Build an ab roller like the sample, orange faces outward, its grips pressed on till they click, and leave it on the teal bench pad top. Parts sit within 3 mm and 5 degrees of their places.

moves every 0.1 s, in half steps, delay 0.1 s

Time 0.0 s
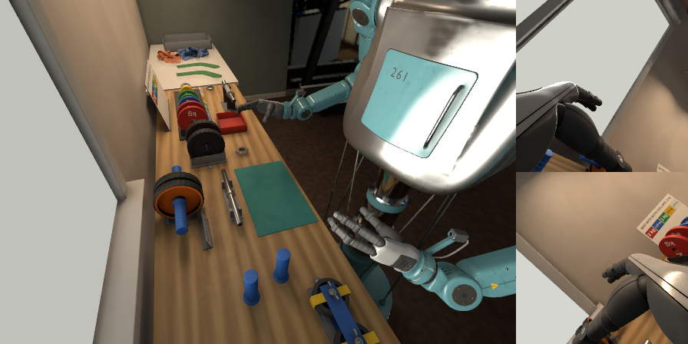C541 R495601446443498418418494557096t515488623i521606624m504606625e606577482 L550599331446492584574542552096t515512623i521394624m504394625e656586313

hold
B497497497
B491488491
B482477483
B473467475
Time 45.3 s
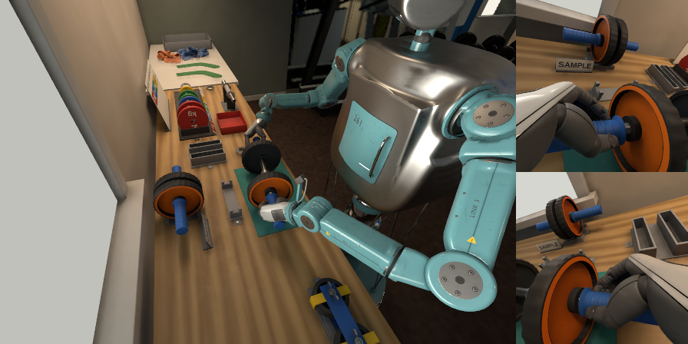C541 R502648456530556423407535489022t515526624i522562625m505564626e579615519 L513648385504553585592466517023t515475624i522438625m505437626e589606301

R510500457t507544478 L498502538
R512502455 L498502538
R514504453 L500502544e484514526
R514502455500500500500 L501502548
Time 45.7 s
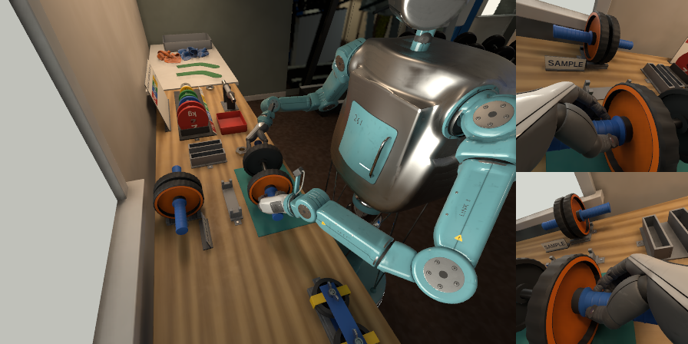C541 R504648448530557423407534489022t516526624i522562625m505564626e579617517 L512648392504554584592466517022t515475624i522438625m505437626e586609305

R514502455 L499502548
R512502453 L498504546
R510502455 L498502542
R510502461 L500502540
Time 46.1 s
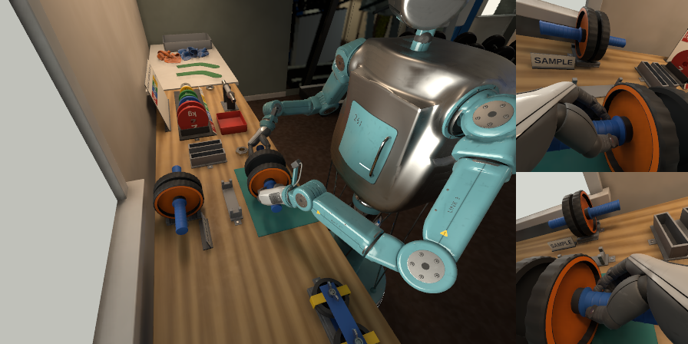C541 R506648439529557423407534489022t516526624i522562625m505564626e579620514 L511648401504554584592466517022t515475624i522438625m505437626e583612311

R509502465 L500502538
R507502471 L499502532
R506502475 L498502526
R506504475t506545478m499483492 L499502528t506454478m500518492
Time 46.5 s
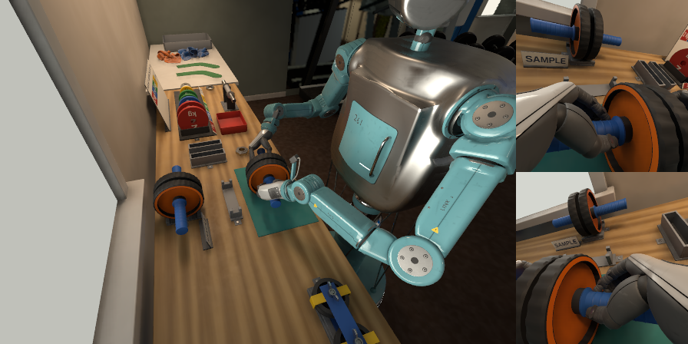C541 R507647434529557423406534490022t515526624i522562625m505564626e578622511 L511648405504554584592466518022t514475624i521439625m505438626e581614315

R508504475 L501502530
hold
R508508477
hold
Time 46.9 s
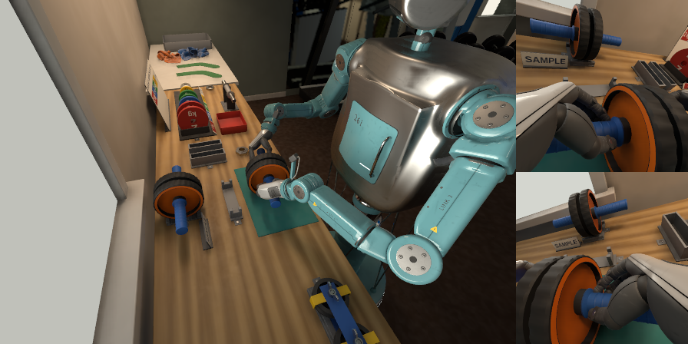C541 R506647434529558424406534490021t511526624i522561624m502564625e578622510 L511648406504554584592466518022t512476624i521439624m505437626e581614316

hold
R510508475 L501504530
R510508473 L501504532
R511508469 L501504536
R511508465 L502506540
